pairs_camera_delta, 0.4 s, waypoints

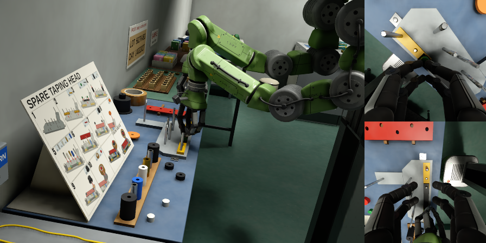R 32 -85 1350, -13 93 35, 99 15 -3, 29, tips 18 -23 147, 18 22 146, -18 23 146, -18 -23 146. L 22 34 1251, -15 92 35, -61 -37 70, 3, tips 18 6 146, 18 -13 146, -18 -5 147, -18 7 147. Base. Camera 525, 13 -93 -35

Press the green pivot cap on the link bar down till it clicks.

R: position x=-3 y=+1 z=+1 rotation rx=+0.0 ry=+0.1 rz=-0.2 grip=-1 thumb thumb_x=+0 thumb_y=+0 thumb_z=+0 index index_x=+0 index_y=+0 index_z=+0 middle middle_x=+0 middle_y=+0 middle_z=+0 ring ring_x=+0 ring_y=+0 ring_z=+0 | L: position x=+2 y=+6 z=+0 rotation rx=+0.1 ry=+0.5 rz=-1.3 grip=-3 thumb thumb_x=+0 thumb_y=-2 thumb_z=-2 index index_x=+0 index_y=+8 index_z=-2 middle middle_x=+0 middle_y=+5 middle_z=-3 ring ring_x=+0 ring_y=-3 ring_z=-3 | base forward=+0 left=+0 turn_left=+0.0
